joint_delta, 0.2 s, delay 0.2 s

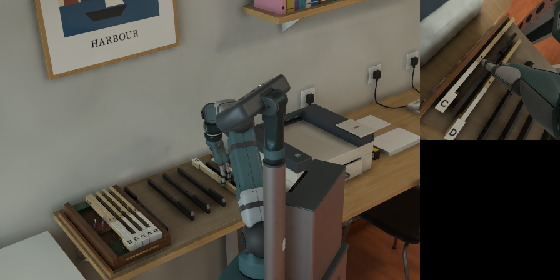R joints 47 33 82 65 162, 462 -434 72, 52 -29 -80, -70 39 -60, 32, tips 70 86 88, 32 130 109, 6 136 118. Torso joints 476. Base. Camera -565 1290 1233, 46 -76 -47, -87 -49 -5

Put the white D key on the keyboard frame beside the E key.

R500499504494500564t448380521i491500498m499492494 B500500500
